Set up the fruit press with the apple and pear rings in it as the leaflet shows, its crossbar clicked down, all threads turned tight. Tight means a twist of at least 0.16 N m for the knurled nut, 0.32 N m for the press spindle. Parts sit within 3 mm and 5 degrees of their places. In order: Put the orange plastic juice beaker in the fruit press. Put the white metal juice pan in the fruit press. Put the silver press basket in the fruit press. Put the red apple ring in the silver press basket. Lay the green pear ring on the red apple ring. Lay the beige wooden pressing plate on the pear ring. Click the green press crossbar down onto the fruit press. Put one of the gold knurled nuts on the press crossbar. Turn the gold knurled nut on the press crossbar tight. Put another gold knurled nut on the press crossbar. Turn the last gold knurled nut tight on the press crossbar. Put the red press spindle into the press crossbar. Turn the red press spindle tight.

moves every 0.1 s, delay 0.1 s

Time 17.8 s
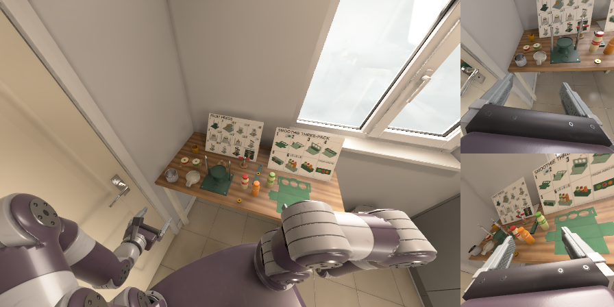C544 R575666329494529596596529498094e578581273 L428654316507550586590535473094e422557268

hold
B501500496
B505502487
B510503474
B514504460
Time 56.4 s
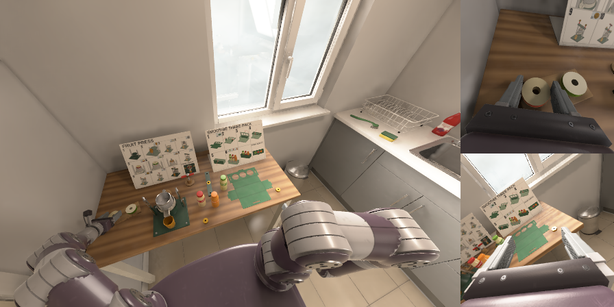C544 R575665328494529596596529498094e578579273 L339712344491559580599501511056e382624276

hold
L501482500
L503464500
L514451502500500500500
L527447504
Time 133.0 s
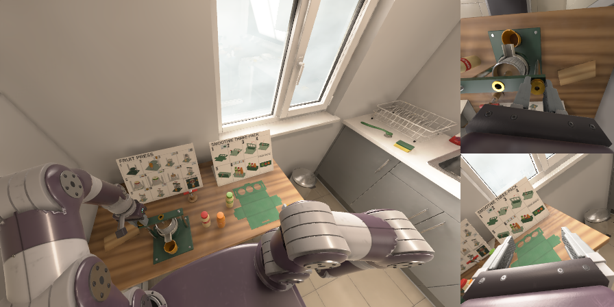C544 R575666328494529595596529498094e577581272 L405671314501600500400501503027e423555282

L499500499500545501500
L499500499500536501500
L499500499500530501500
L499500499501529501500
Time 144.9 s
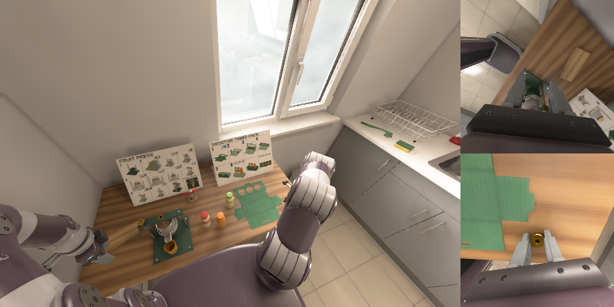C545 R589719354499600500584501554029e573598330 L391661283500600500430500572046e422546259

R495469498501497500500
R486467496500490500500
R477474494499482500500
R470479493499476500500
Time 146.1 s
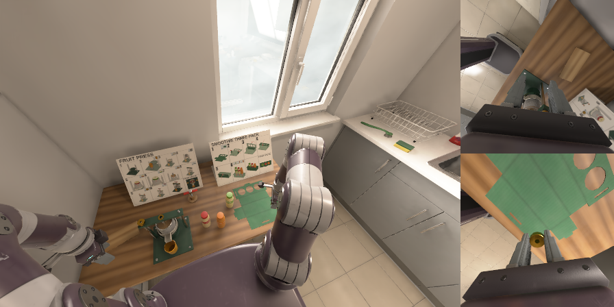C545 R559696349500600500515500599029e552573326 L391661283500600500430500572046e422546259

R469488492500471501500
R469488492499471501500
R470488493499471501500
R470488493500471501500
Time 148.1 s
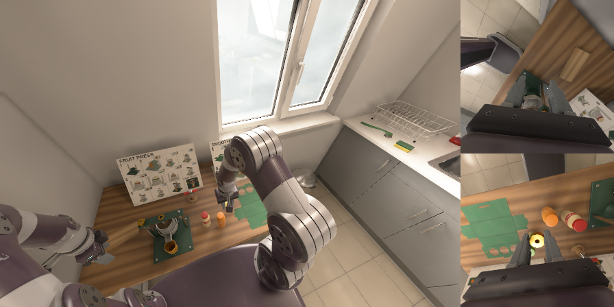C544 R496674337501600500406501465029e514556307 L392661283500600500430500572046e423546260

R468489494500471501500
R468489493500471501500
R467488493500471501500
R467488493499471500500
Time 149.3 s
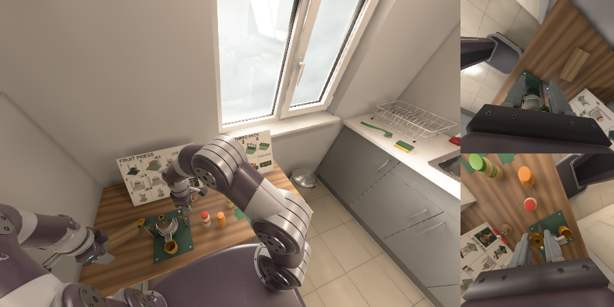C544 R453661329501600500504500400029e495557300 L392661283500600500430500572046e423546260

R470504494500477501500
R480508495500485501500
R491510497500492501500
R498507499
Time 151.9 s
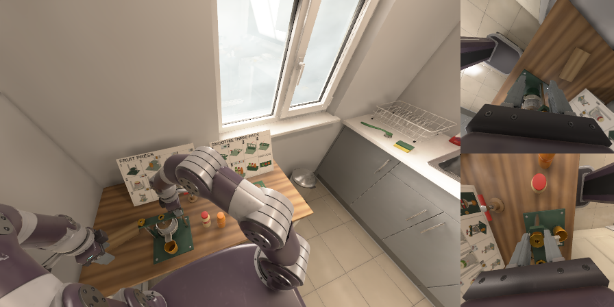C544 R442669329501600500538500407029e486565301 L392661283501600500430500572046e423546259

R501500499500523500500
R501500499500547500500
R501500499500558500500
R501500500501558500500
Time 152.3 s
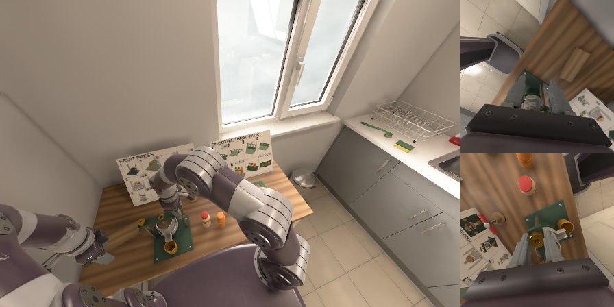C544 R442669329501600500496500400029e486565302 L392661283501600500430500572046e423546260

R501500500501558500500
R501500500501558500500
R501500500501559500500
R501500500501559500500
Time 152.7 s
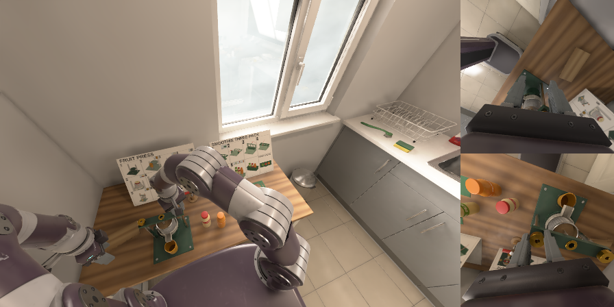C544 R442669329500600499423500437029e486565302 L392661283501600500430500572046e423546260

R501500500501558500500
R501500500501558500500
R501500500501558499500
R502500500501558499500
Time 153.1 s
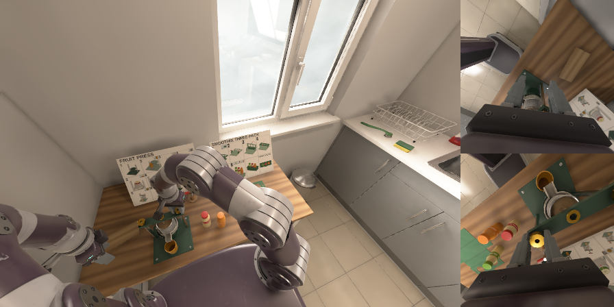C544 R442669329499600499401500516029e487565302 L392661283501600500430500572046e423546260

R502500500501558500500
R502500500501559500500
R502500500500559500500
R502500500501558500500
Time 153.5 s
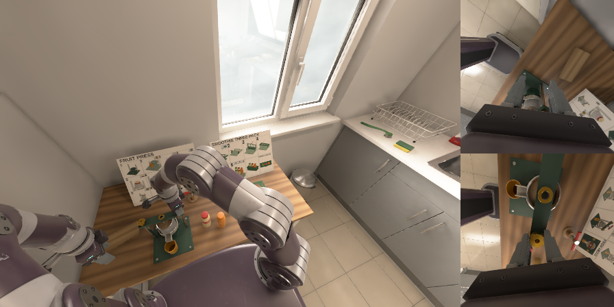C544 R442669329499600500447500585029e487565302 L392661283501600500430500572046e423546260

R502500500501558499500
R502500500500555499500
R502499500500535500500
R502499500500513500500
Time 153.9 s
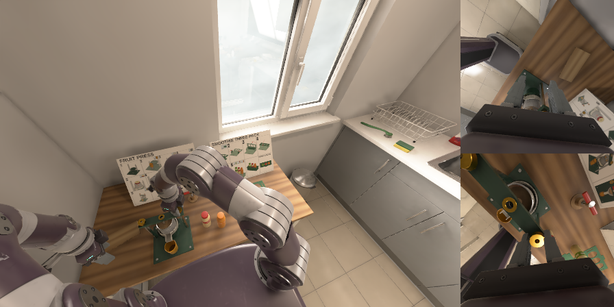C544 R442670329499600500523500597029e487565302 L392661283501600500430500572046e423546260

hold
hold
R502500500500476500510
R502500500500453500508
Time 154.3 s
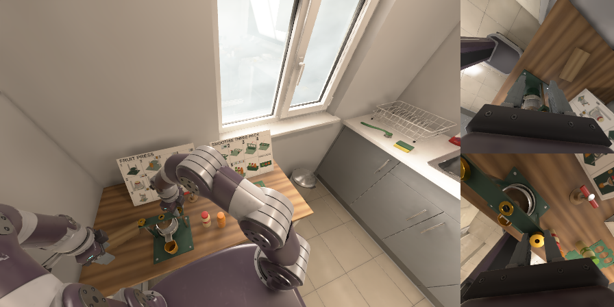C544 R442670329499600500525500597029e487565302 L392661283501600500430500572046e423546260

R502499499500442500500
R501498499499441500500
R501499499499441500500
R501499499499441501500
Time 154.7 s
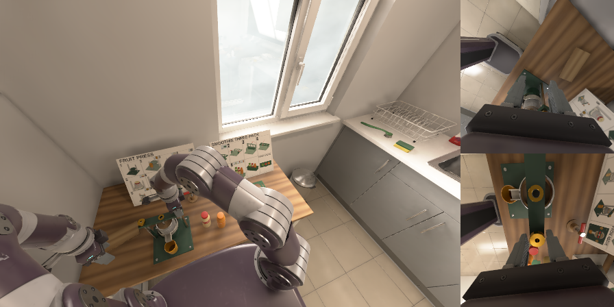C544 R442669329500600500445500584037e487565302 L392661283501600500430500572046e423546260

R501499499499441501500
R501499500499441501500
R501499500500441500500
R502499499500441500500
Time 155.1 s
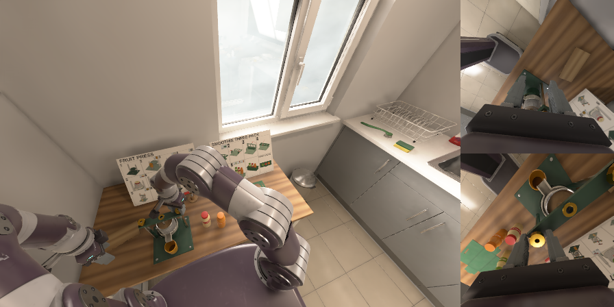C544 R442670329500600499401500514037e487565302 L392661283501600500430500572046e423546260

R502499499499442500500
R501499499499442500500
R501499500499441501500
R502499500500441501500
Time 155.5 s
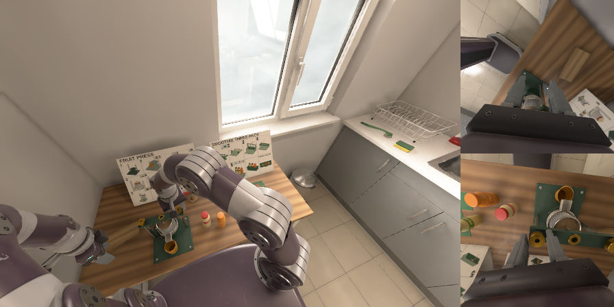C544 R442670329501600499424500435037e486565302 L392661283501600500430500572046e423546260

R502499500500442501500
R501499499500442500500
R501499499499441500500
R501499499499441500500
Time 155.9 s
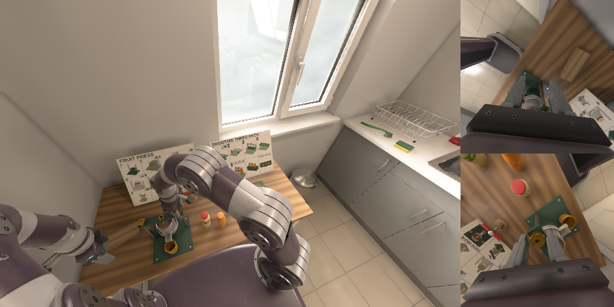C544 R442669329500600500499500400037e486565302 L392661283501600500430500572046e423546260

R501499500500441500500
R501499500500441501500
R502499499499442501500
R502499499499442501500
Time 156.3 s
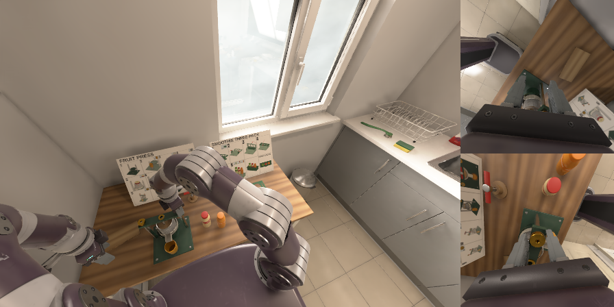C544 R442669329500600500575500434037e486565302 L392661283501600500430500572046e423546260

R501499500500441500500
R501499500500445500500
R501499499500465501500
R502499499500487501500
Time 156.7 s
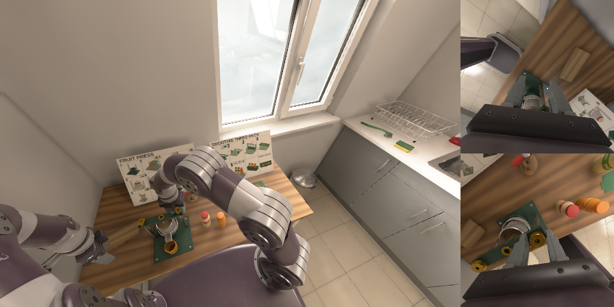C544 R442669329501600500600499507037e486565302 L392661283501600500430500572046e423546260

hold
hold
R501499500500524500485
R501499500500547500500
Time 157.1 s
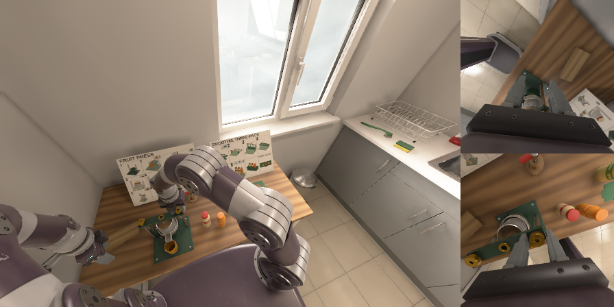C544 R442669329500600500600500509037e486565302 L392661283501600500430500572046e423546260

R501499499501558500500
R502499499501559500500
R501499499501559499500
R501499499500559499500
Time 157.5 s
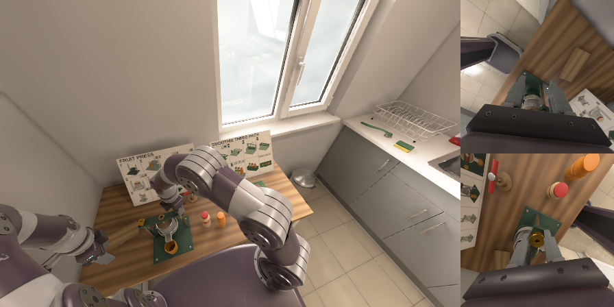C544 R442669329500600500574500432029e487565301 L392661283501600500430500572046e423546259

R501499499500559500490
R501499499501559500500
R501499500501559500500
R501499500501558500500
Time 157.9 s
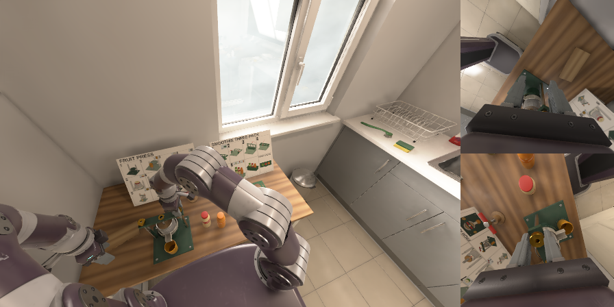C544 R442669329501600500498500400029e486565302 L392661283501600500430500572046e423546260

R501499500501558500500
R501499500501559500500
R501499500501559500500
R501499500501559500500
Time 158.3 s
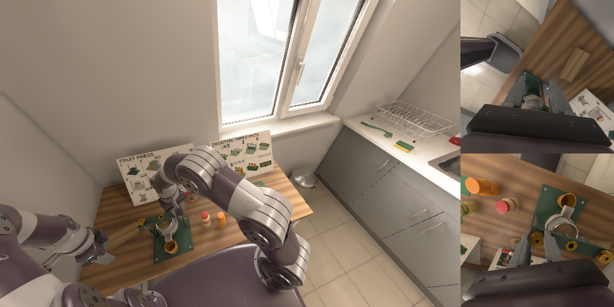C544 R442669329500600499423499436029e486565302 L392661283501600500430500572046e423546260

R501499500501559499500
R501499500501559499500
R501499500501558499500
R502499500501558499500
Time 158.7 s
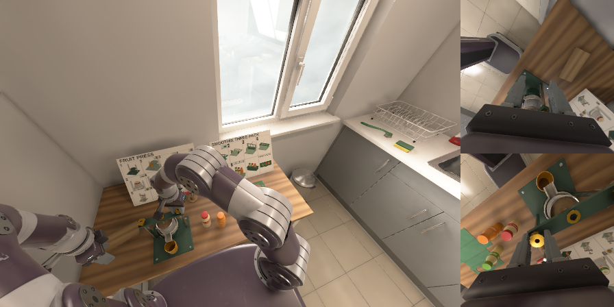C544 R442670329499600499401500516029e486565302 L392661283501600500430500572046e423546260

R502499500501559499500
R502499500501559499500
R502499500501559499500
R502499500501559499500
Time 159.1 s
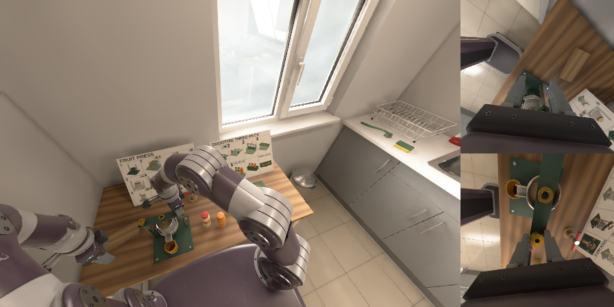C544 R442670329499600500446500584029e487565302 L392661283501600500430500572046e423546260

R502499500501559500500
R502499500501555500500
R502499500501535500500
hold
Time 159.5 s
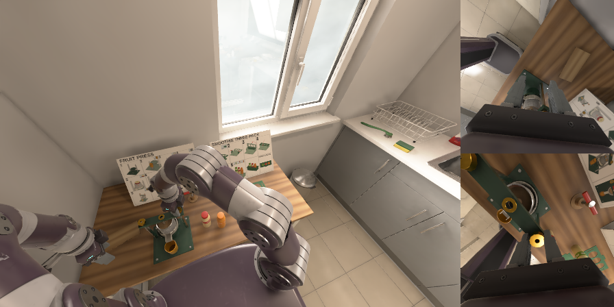C544 R442670329499600500523500597029e487565302 L392661283501600500430500572046e423546260

R502499500500502500500
hold
hold
R502499500500476500510
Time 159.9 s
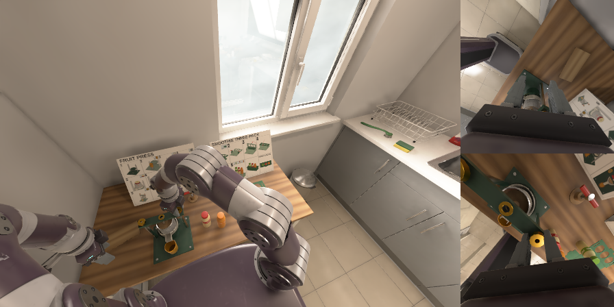C544 R442670329499600500528500596029e487565302 L392661283501600500430500572046e423546260

R502499500500452500508
R502499499500441500500
R501499499500441500500
R501499499499442500500
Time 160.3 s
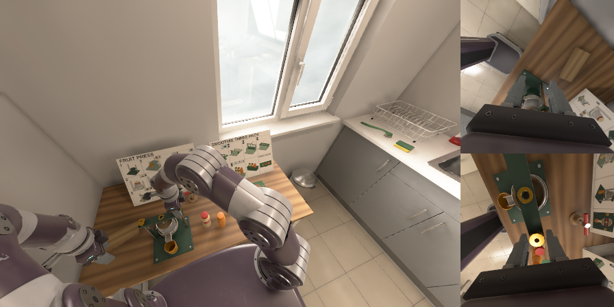C545 R442670329500600500464500593037e486565302 L392661283501600500430500572046e423546259

R501499499499442500500
R501499499499441501500
R502499499499441501500
R502500500499441501500
